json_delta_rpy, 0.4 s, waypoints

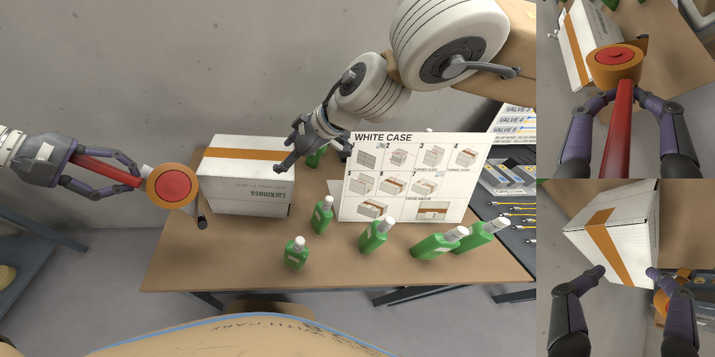R 436 -6 275, 39 44 -81, -91 33 -26, 60, tips 0 -38 146, 0 38 147. L 330 325 272, 32 -55 -77, -78 31 -54, 15, tips 0 16 146, 0 -15 146. Base. Head 4 48. Camera 96 8 563, 66 5 -75, 7 -100 0

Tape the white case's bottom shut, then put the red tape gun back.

{"right": {"position": {"x": 9.3, "y": -15.3, "z": -3.0}, "rotation": {"roll": 3.5, "pitch": 10.3, "yaw": -14.1}, "grip": 0.48, "thumb": {"thumb_x": 0.0, "thumb_y": -0.2, "thumb_z": 0.0}, "index": {"index_x": 0.0, "index_y": -0.1, "index_z": 0.1}}, "left": {"position": {"x": -10.7, "y": -15.2, "z": -11.8}, "rotation": {"roll": -3.5, "pitch": 3.2, "yaw": 3.2}, "grip": 0.01, "thumb": {"thumb_x": 0.0, "thumb_y": -31.6, "thumb_z": -18.1}, "index": {"index_x": 0.0, "index_y": 43.7, "index_z": -31.5}}, "base": {"forward": 0.0, "left": 0.1, "turn_left": 0.1}}
